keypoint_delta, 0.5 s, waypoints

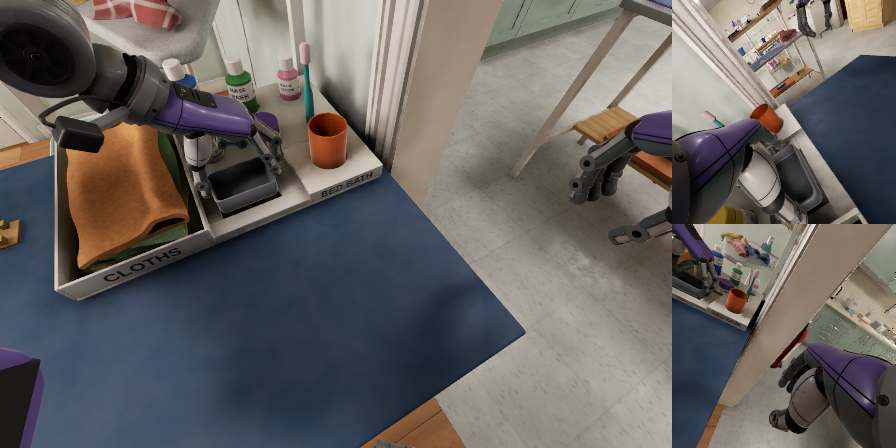R 264 233 173, 0 100 0, -22 0 98, 34, tips 15 22 124, 21 71 126, 4 71 125, -12 72 122. L -133 304 284, 0 100 0, -89 0 -47, 83, tips 15 2 125, 23 -98 127, 6 -95 125, -10 -43 56. Base. Head 8 56. Camera 355, 0 83 56, 100 0 0

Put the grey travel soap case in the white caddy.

Rt500499500i500500500m500500500r500500500 L500510501514499507487499493t500488502i500502501m500509500r500500500 B500500500 E500499
